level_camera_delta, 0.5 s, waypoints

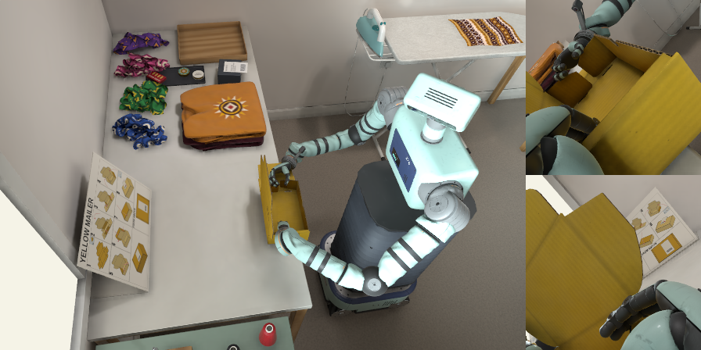R 125 1298 903, 13 -3 -99, -99 -10 -12, 21, tips 17 23 103, 18 53 104, 7 59 105. L 129 1348 699, -1 100 5, 12 5 -99, 32, tips 13 -17 104, 18 -62 105, 4 -62 106. Base. Camera 1368, 3 81 59, 100 -4 0

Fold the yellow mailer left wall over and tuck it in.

R500506500500500497498t497501500i500500500m497496499 L499499495510501511497t501499500i500503500m500501500 B500500500
